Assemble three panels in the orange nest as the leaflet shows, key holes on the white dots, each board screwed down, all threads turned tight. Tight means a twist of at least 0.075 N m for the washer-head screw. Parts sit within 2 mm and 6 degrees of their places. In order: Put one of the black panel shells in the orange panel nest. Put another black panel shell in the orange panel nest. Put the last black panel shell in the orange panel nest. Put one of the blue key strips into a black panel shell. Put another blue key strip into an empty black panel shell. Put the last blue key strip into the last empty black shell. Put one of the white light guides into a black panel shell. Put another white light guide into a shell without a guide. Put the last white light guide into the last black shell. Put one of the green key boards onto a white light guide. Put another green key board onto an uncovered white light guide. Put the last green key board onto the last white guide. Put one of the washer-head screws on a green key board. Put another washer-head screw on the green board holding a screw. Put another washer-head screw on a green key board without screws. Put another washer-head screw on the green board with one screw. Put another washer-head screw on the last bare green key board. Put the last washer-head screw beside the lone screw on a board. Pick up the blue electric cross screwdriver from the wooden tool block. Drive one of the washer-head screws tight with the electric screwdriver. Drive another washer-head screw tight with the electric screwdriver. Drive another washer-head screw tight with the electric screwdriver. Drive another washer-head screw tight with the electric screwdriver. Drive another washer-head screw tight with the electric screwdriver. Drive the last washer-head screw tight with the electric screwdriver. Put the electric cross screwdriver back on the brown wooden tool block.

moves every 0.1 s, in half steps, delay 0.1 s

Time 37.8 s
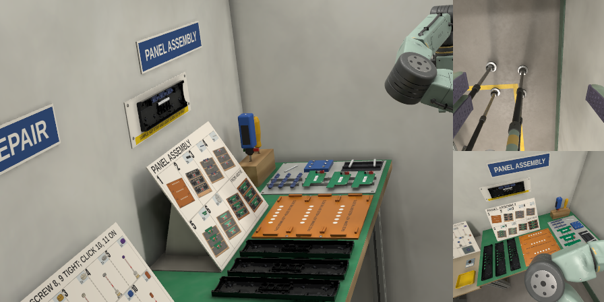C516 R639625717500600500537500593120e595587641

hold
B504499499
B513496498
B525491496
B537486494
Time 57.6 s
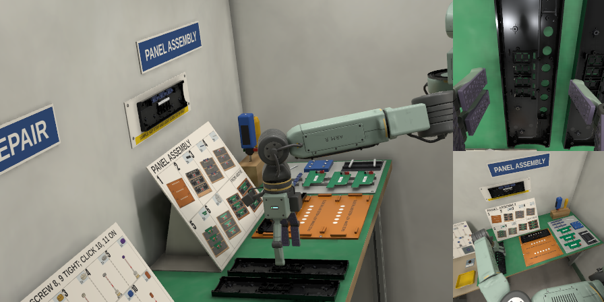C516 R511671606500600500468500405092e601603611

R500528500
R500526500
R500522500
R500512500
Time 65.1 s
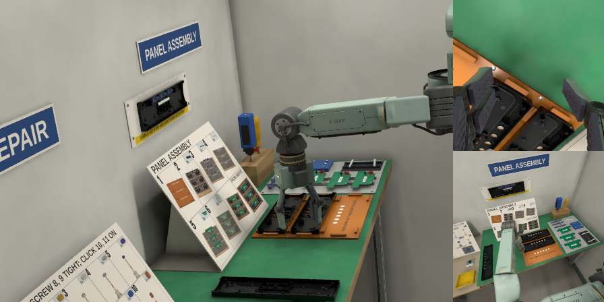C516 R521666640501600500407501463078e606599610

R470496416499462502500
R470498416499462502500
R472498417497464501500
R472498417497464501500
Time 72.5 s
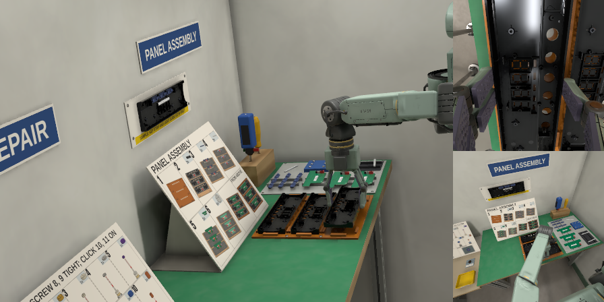C516 R557671678500600500405500532073e613598608

R500520500501500498500
R500522500
R500518500
R500512500
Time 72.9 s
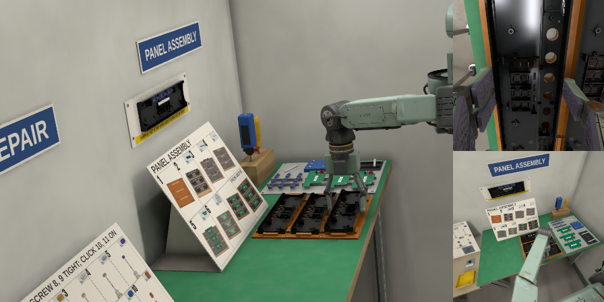C516 R557675678501600500405501532073e612600608

hold
hold
R500500500500500500510
R500500500500500500504
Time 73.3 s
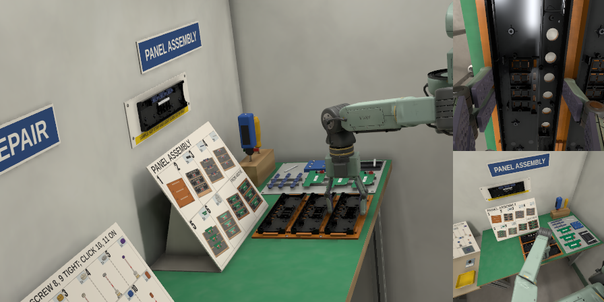C516 R557676678500600500405500532073e612600608

hold
hold
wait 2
R500496500
R500480500
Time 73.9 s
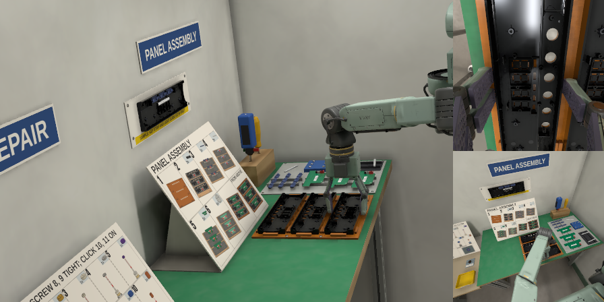C516 R557676678500600500405500532078e612600608

R499462506
R491462536
R483472572
R476486595
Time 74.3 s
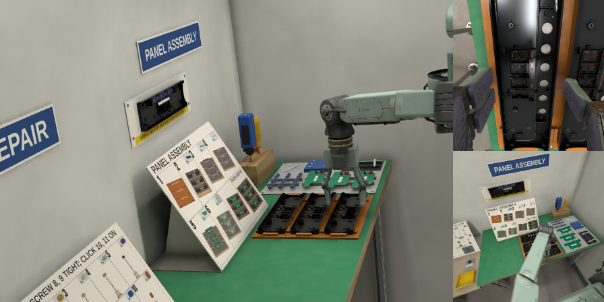C516 R555669683500600500405500532078e605595611

R474496603
R476500604e391518558
R475500606e395524564
R476502604e406512574
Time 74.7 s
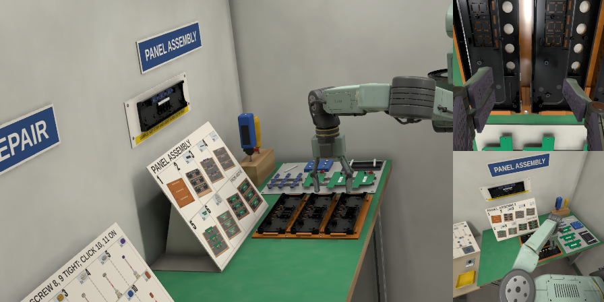C516 R550668705501600499405501532078e581596625

R476502604
R475500601
R475500601
R474500603
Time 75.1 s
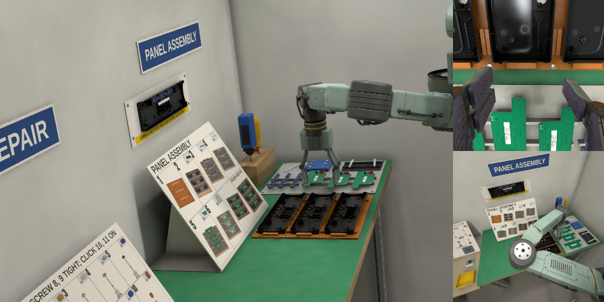C516 R544668727501600499405501532078e564596643

R474500603
R476500604
R476500602
R476500599
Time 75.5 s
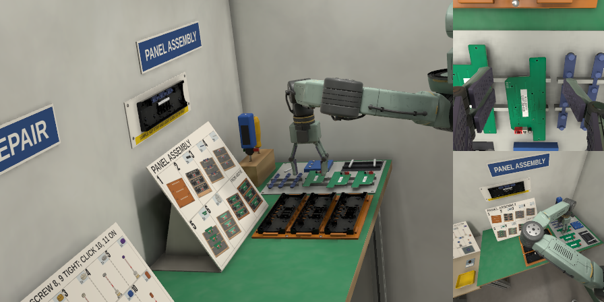C516 R539668750501600499405501532078e553597665

R476500590
R482500569
R487500545
R494500522
